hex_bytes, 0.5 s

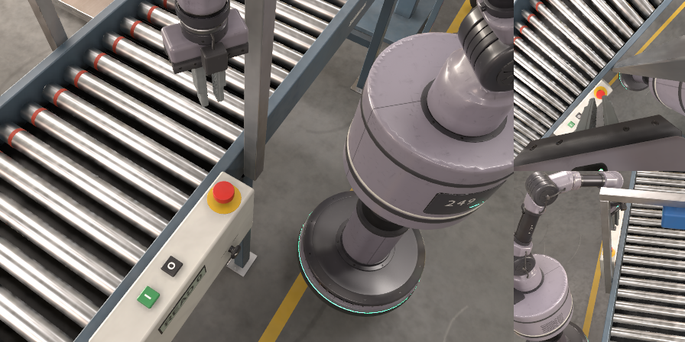R -59 590 485, -1 100 3, 92 -1 38, 15. Camera 1726, 2 86 50, 100 -3 0

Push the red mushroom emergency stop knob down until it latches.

6507CDD7C7ED8923FDFF1
